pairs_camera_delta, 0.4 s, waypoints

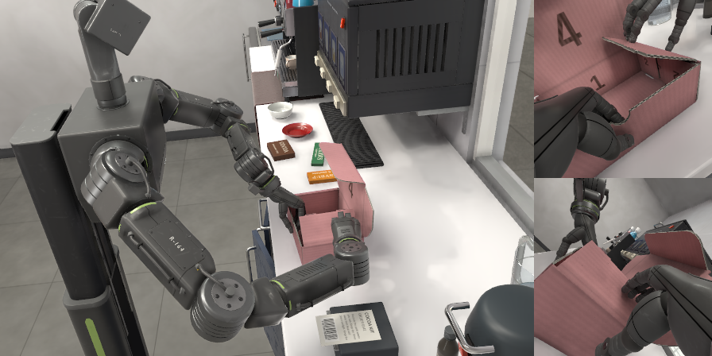R 174 146 1201, 15 36 92, -9 -92 38, 71, tips 13 -2 105, 17 81 105, 3 81 105, -10 81 102, -23 81 89. L 70 135 1325, 9 98 19, -100 8 6, 0, tips 12 -35 103, 15 -45 104, 3 -44 104, -10 -42 102, -24 -43 92. Base. Camera 1725, -8 -85 -51

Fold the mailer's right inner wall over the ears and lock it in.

R: position x=-3 y=-2 z=+22 rotation rx=-10.0 ry=+0.6 rz=-2.8 grip=+1 thumb thumb_x=+0 thumb_y=+0 thumb_z=+0 index index_x=+1 index_y=+1 index_z=+0 middle middle_x=+0 middle_y=+0 middle_z=+0 ring ring_x=+0 ring_y=+0 ring_z=+0 little little_x=+0 little_y=+2 little_z=-1 | L: position x=+1 y=+5 z=+3 rotation rx=+0.1 ry=-0.4 rz=+0.3 thumb thumb_x=-1 thumb_y=-22 thumb_z=-11 index index_x=+1 index_y=+14 index_z=-6 middle middle_x=+1 middle_y=+6 middle_z=-3 ring ring_x=+0 ring_y=+3 ring_z=-1 little little_x=+0 little_y=+0 little_z=+0 | base forward=+0 left=+0 turn_left=+0.0
